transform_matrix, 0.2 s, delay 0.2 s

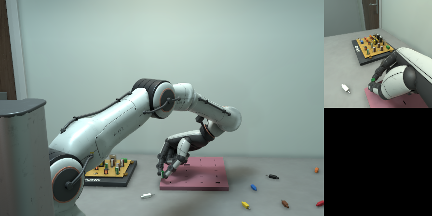R 639 -170 51, -43 39 -81, 64 76 3, 0, tips 31 53 177, 30 84 178, 8 57 91, -14 53 83, -30 54 77. Base. Camera -658 -344 593, 96 14 -23, 13 -99 -3
matrix: -0.631 0.644 -0.433 0.639 0.510 0.765 0.394 -0.170 0.584 0.028 -0.811 0.051; gripper: 0.000; thumb: 0.031 0.053 0.177; index: 0.030 0.084 0.178; middle: 0.008 0.057 0.091; ring: -0.014 0.053 0.083; little: -0.030 0.054 0.077
base: 0.000 0.000 0.000

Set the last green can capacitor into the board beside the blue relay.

matrix: -0.627 0.663 -0.409 0.639 0.541 0.748 0.384 -0.174 0.560 0.019 -0.828 0.059; thumb: 0.031 0.057 0.176; index: 0.030 0.080 0.177; ring: -0.014 0.054 0.083
